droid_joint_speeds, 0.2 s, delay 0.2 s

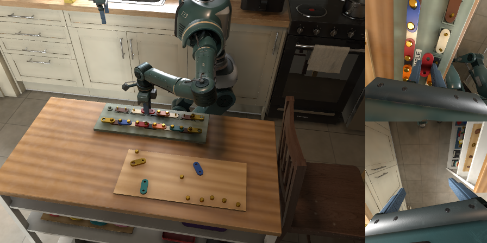R joints 112 33 -99 79 -73 97 -135, 525 -185 269, 0 0 -100, 0 100 0, 110. L joints 51 88 -63 133 -99 82 32, 301 345 78, 0 1 -100, -22 -98 0, 25. Torso joints 384. Base. Camera 192 1400 1043, -3 -71 -71, -100 5 0

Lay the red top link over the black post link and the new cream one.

[-0.01, 0.00, 0.00, 0.00, -0.01, -0.01, 0.00, 0.00, 0.06, -0.10, -0.22, -0.05, -0.13, -0.08, 0.06, 1.00, 0.007, 0.000, 0.000, 0.00]
